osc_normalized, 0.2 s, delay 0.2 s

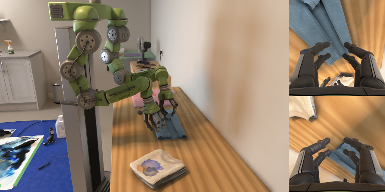R 405 -119 100, 30 -3 -95, -81 53 -27, 34, tips 19 -24 147, 18 25 147, -18 25 147, -18 -25 147. L 447 69 110, 24 -9 -97, 96 -13 25, 34, tips 18 25 147, 18 -25 147, -18 -25 147, -18 24 147. Base. Camera 631 -1223 688, -24 91 -34, 97 26 -1

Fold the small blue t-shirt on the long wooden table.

[-0.014, 0.092, -0.004, 0.041, 0.043, -0.149, 0.47, 0.000, 0.000, 0.000, 0.000, 0.000, 0.000, 0.000, 0.000, 0.000, 0.000, 0.000, 0.000, 0.106, -0.054, -0.009, 0.030, 0.052, -0.218, 0.46, 0.000, 0.000, 0.000, 0.000, 0.000, 0.000, 0.000, 0.000, 0.000, 0.000, 0.000, 0.000, 0.000, 0.000, 0.000]
